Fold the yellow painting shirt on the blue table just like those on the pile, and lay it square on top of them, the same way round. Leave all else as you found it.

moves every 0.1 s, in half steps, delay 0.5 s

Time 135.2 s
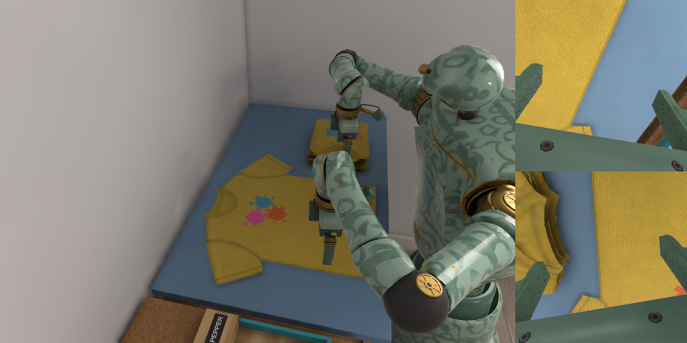C539 R559674485499600499493499400110e571633555 L535679400500600500493500400110e556631331

hold
R503496505 L500494502
R506490511500502498500 L495488507500502500500
R510480526499504494500 L490476515500506502500
R514470541497508491500 L484464522500510502500
R520462554498510489500 L479452529502512502500
R523458558498510488500 L476446533502512502500
R523458560498510486500 L474444532499512504500
R523456560500510486500 L474446532499512504500
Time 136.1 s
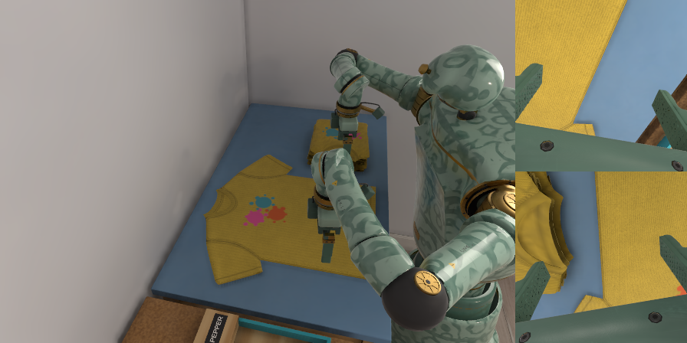C539 R560672487501600499492499400110e572633556 L534677401500600500492500400110e556631332

R523456560500510486500 L474446534502512502500
R523456560498510486500 L473444532502514502500
R521456558498510486500 L475446530501514504500
R520460554500510488500e548478514 L479450531501512504500e490480537
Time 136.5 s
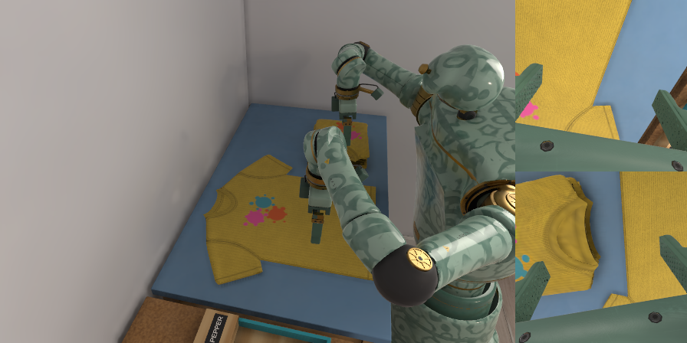C539 R563665497508600497486498401110e583630564 L530668407499600501484500401110e553625338

R515468543502508490500e541474509 L482462523500508502500
R510478528501504494500e528480504 L488476514500506502500
R506488513501502496500 L495486507
hold
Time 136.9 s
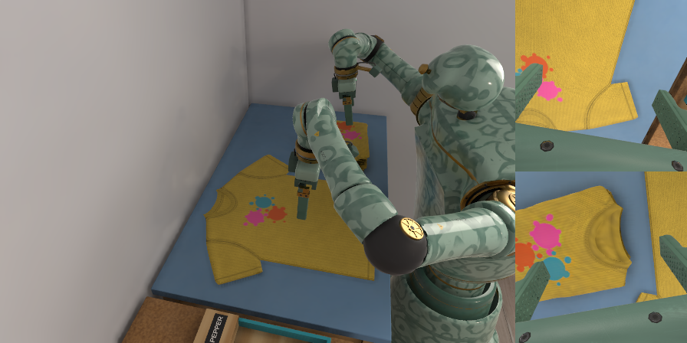C539 R569654512519598494477498403110e595627570 L523655415497600501473500404110e550617347

hold
hold
B500502495
B500509483
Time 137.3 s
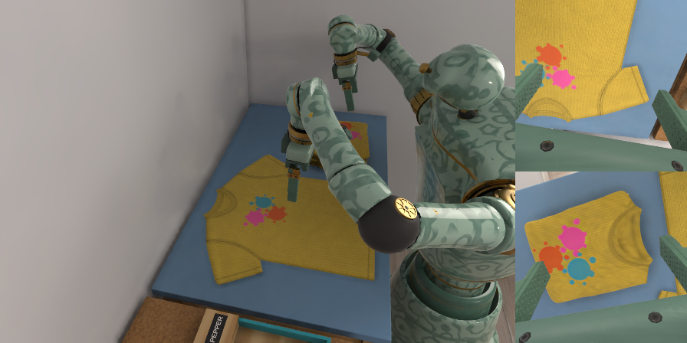C539 R571648520525597492473499404110e604623573 L520648419495600502467500405110e549613354

B500517467
B501524452
B501529441
B501533434
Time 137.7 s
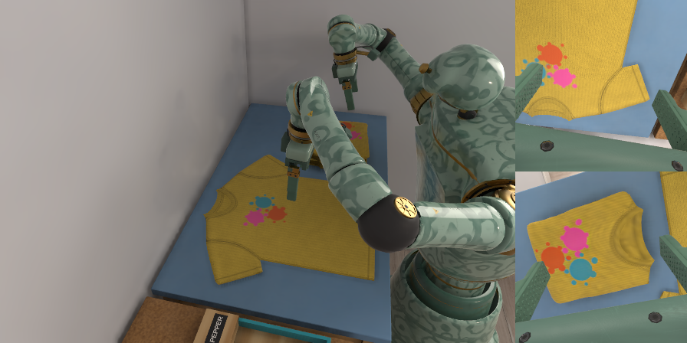C539 R572648520525596493472500404110e604622573 L519647420495600502467500406110e549613355

B501534433
B501532436
B501527444
B501522455
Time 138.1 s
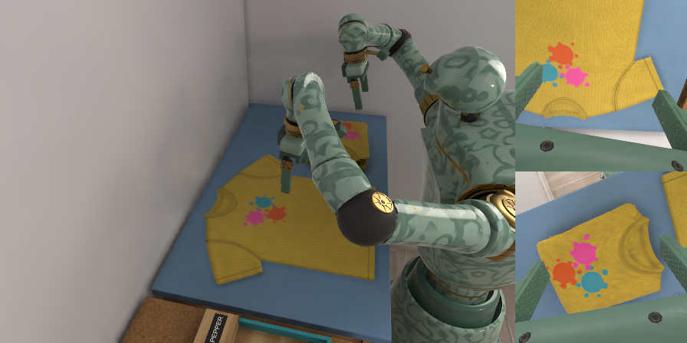C539 R581648521524596490461500408110e616622570 L517647427495600502457500410110e541613358

B500515471
B500507487
hold
hold
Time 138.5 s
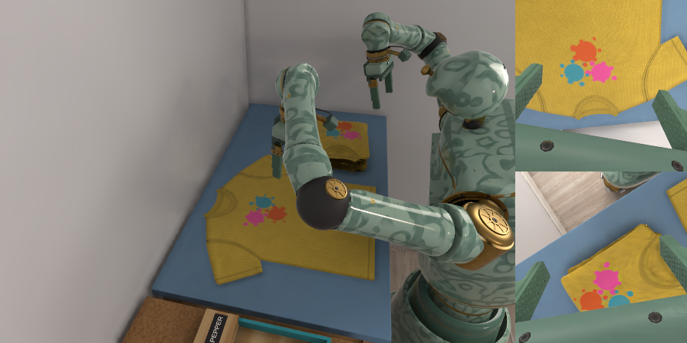C539 R597648519522597485444500417110e641622560 L516647439496600503440500420110e525613367

hold
hold
R500500498
R498500498500502500500 L498500498500502500500
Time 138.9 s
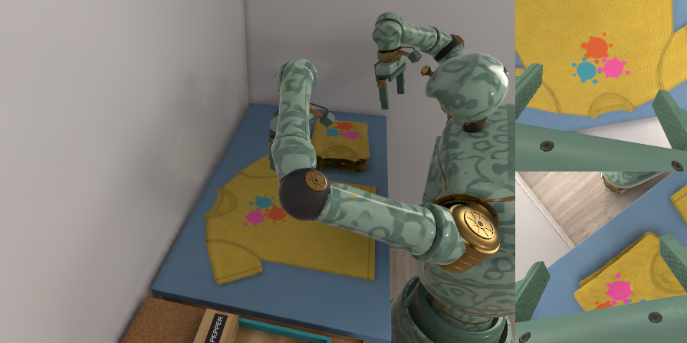C539 R602648517521597484438500422110e652622554 L516647444496600503434500425110e518613373

R495500495502506500500e496496499 L496502497500506500500
R491502491502508500500e496490497 L496502497500508500500
R490504488502510498500e492490499 L495502495500510502500
R488504488504514499497e484498501 L491504494498514502497
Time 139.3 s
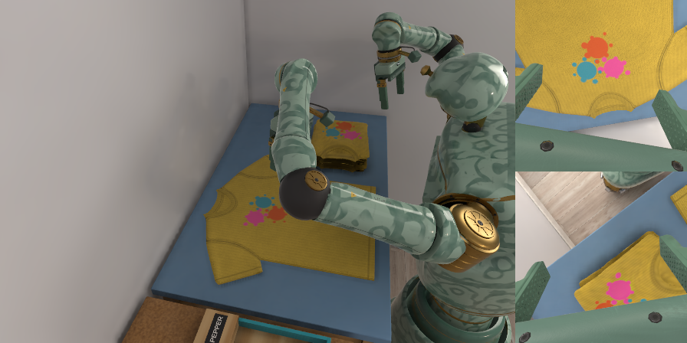C539 R602648518521597484438500422110e652622554 L516647444496600503434500425110e518613373

R484504485504516501500 L489506494498516502500
R481506481504518499500 L489508494500518502500
R477508478506520499500 L487508492500522502500
R474508475506524499496 L485510492498524502496
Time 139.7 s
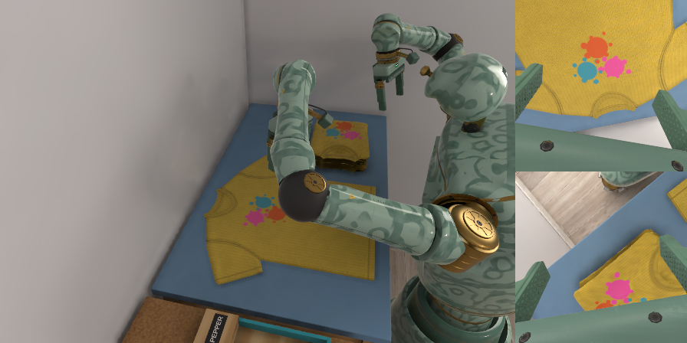C539 R601649516520597484434501425110e651621554 L515648444496600504430500428110e518614373

R472510471506528499500 L483510491498526502500
R471512469508528499500 L479512491498528502500
R467512466508530499500 L477514490498532502500
R466512462508534499495 L478514488497534504495e495518491
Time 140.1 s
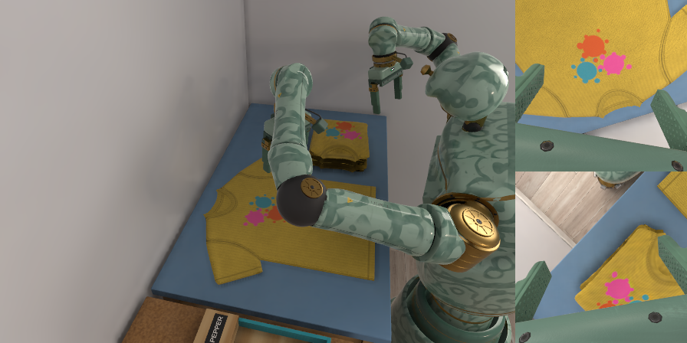C539 R597650513519597485425504434107e647621554 L512649442495600503422498438107e517616372

R468514462508536499500 L477516490497534504500e496518489
R470516461508536499500 L477516490497536504500e495520493
R470516459508536499500 L477516492497536504500e497518495
R470516459511536498495 L477516492497534504495e497518495
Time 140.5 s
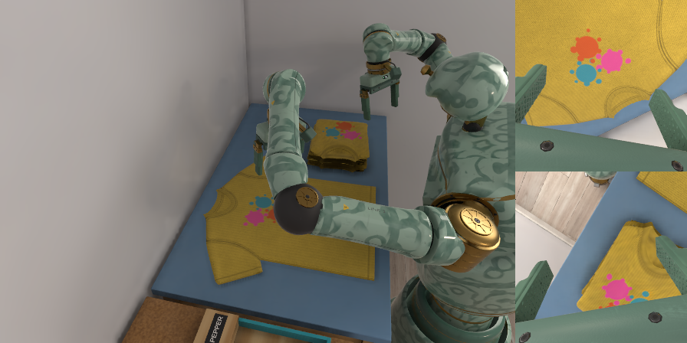C539 R590653506517598487413509451103e638621553 L508652440495600502410496456103e515621371

R473516457511536498500 L477518492497534504500e497522495
R475518457508536499500 L477518492498536502500e496522497
R476516458508534499500 L477516494498536502500e496524497
R481518456508534499495 L479518494497534504495e496524499
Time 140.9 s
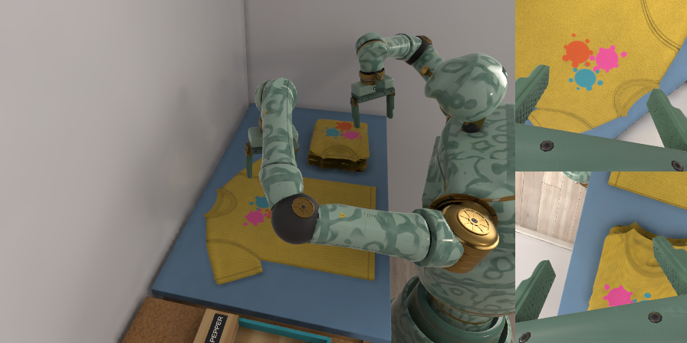C539 R583656498515598488404512477098e627622552 L503656438493600502402494482098e514625370

R483518455508536499500 L476518496497534504500e498522500
R485518453508536499500 L476518498497536504500e500520502
R487518453508536499500 L478520498497536504500
R489518454508536499495 L478520500497534504495
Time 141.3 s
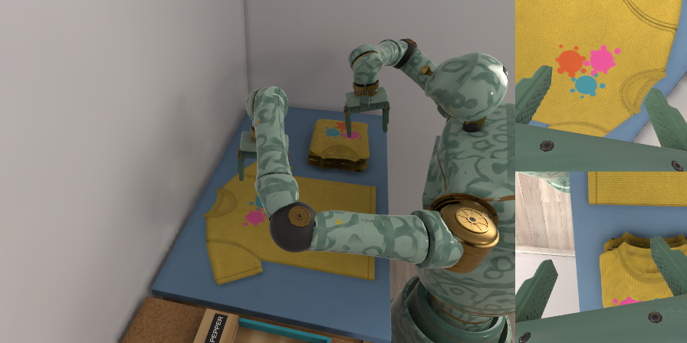C539 R576660488514599492401515505093e615623548 L497660437492600502401492509093e514630369

R494520452508536499500 L476520500497534504500
R496520451506536499500 L477520502495536503497e499516506
R496520449506536501500 L477520502495536503500
R496520449504536501495 L477520502495534505500
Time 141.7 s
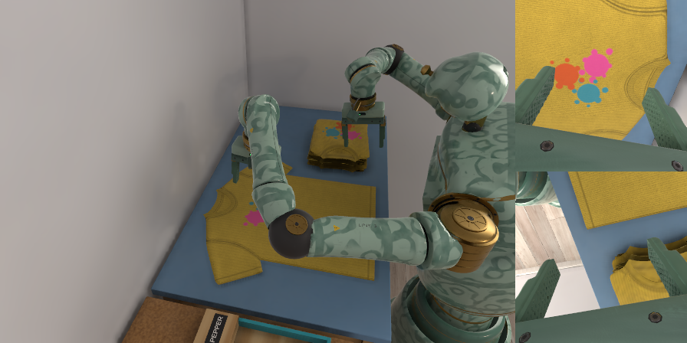C539 R573664479514599494405515528088e603625542 L493664436491600502406491532088e513634369

R496520447504536501500 L478522500495534505500
R496522447504536501500 L478522500497536506495
R497522445504536501500 L475522502497536506500
R495522444504536501495 L475522502495534505497
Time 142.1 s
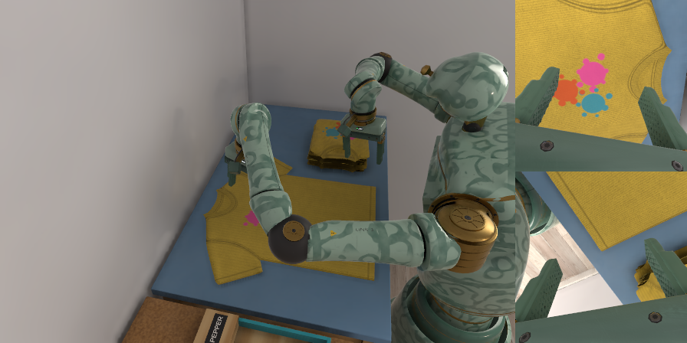C539 R571669467514599496419513557083e593629535 L487669436490599502420490559080e513640370

R497524445504536501500 L477522502495534503500
R497526443504536501497 L477524502495534503500
R495524441504536503500 L475524502495534505500
R495524441504536503500 L475524502495536505495
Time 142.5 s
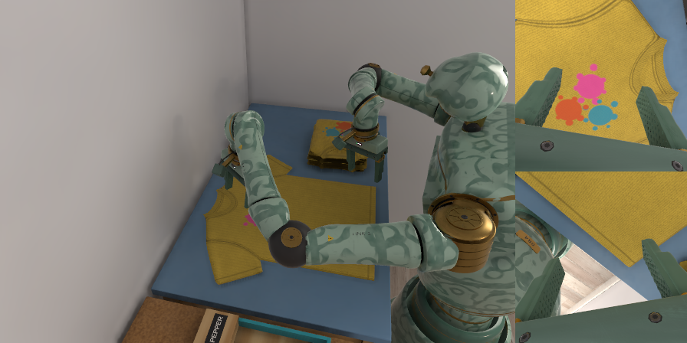C539 R570674456512599496438511577078e584634527 L481674436487599502440490579075e513646373

R497526443504536501500 L477524502495536505500
R497526443504536501495 L477524502497534506500
R497524445504534501500 L477524502497532506500
R496524447502530500500 L479522503495530505496
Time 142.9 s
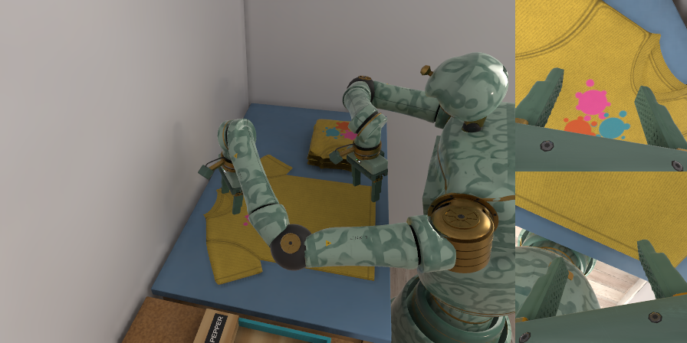C539 R569680443511599497461508592070e577639516 L476680437485599502462493592072e514653376

R498522453502528500500 L483520503497528506500
R499520457502526502497 L484518501497524504500
R499516459502522502500 L486516502497522504500
R498514465502520500500 L488514502497520504500
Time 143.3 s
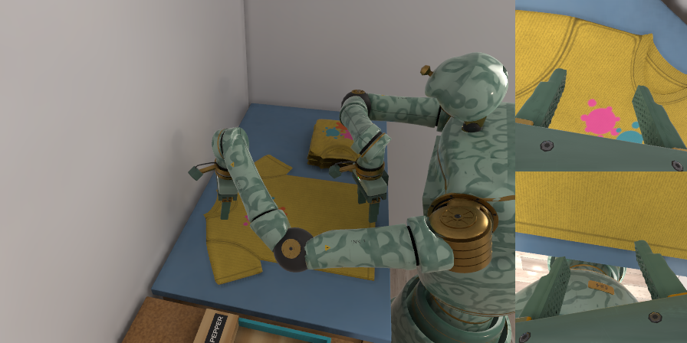C539 R568685430510599497488504599065e571644504 L470686437483598503489495599067e516659380

R499512471502516500500 L488510500497516504500
R500512474502514500500 L490508500498514502497
R500510478502512500500 L494508501500512502500
R499506484500508500497 L496506501500508502500
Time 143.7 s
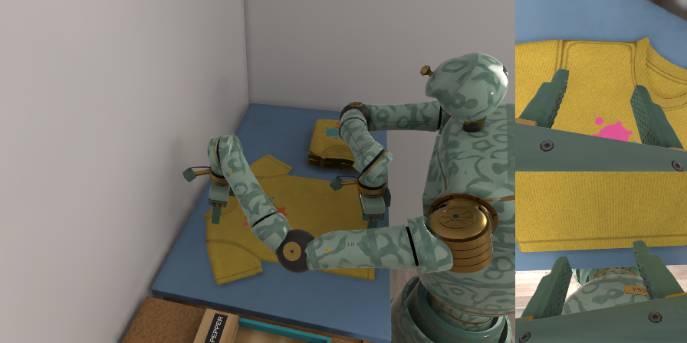C539 R567690420509600497509502600062e569649494 L466691438481598504509498600063e517663382

R500504490500506500497
L500500502500502500500
R502500498 L500500500500502500500
hold
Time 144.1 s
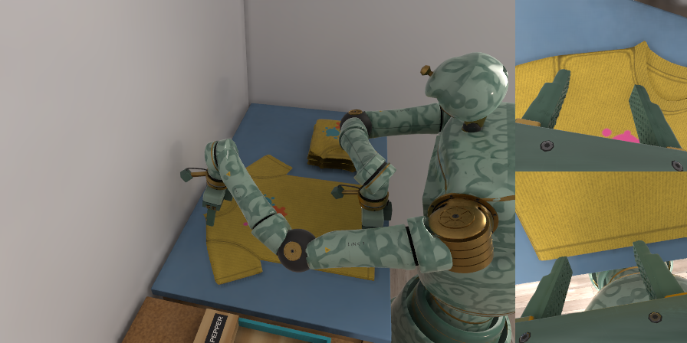C539 R567693414509600498521500598062e568651486 L464693438481598505521500598060e518664383

hold
hold
hold
hold
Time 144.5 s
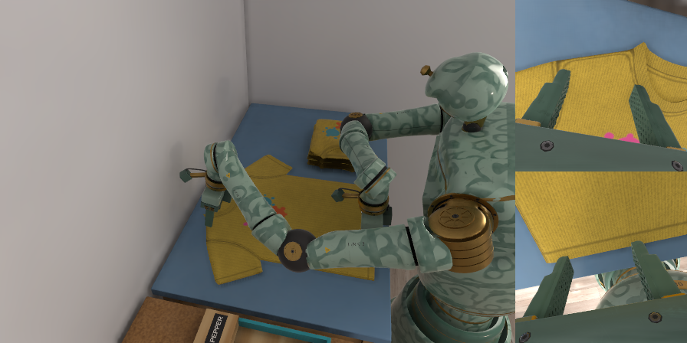C539 R566694412509600498525500597059e568652484 L463694438480598505525500597060e518665384

hold
R502498500 L502498500
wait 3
R502504498 L502504500
R502512500 L502510500
R500520500 L502520500
R500526500500502502500 L502526500
R502528500 L500526500500502502500
R502526502 L500524500
R502522500e504522501 L502522500
